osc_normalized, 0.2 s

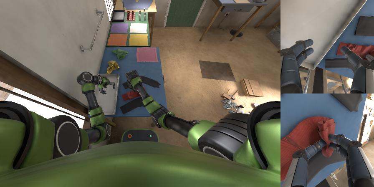R 516 -6 805, 1 -55 -83, 1 -83 55, 4, tips 0 -11 144, 12 11 146, -12 10 146. L 482 264 882, 4 -8 -100, 47 -88 9, 66, tips 0 42 146, 12 -41 147, -12 -41 147. Base. Head 0 63. Camera 97 2 1575, 45 0 -89, 0 -100 0

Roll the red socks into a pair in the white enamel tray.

[0.006, 0.051, -0.042, -0.100, -0.009, 0.046, 0.99, 0.000, 0.000, 0.000, 0.000, 0.000, 0.000, 0.000, 0.000, 0.000, 0.000, 0.000, 0.000, 0.000, 0.000, 0.000, -0.05, 0.000, 0.000, 0.000, 0.000, 0.000, 0.000, 0.000, 0.000, 0.000, 0.000, 0.000, 0.000, 0.000, 0.000]
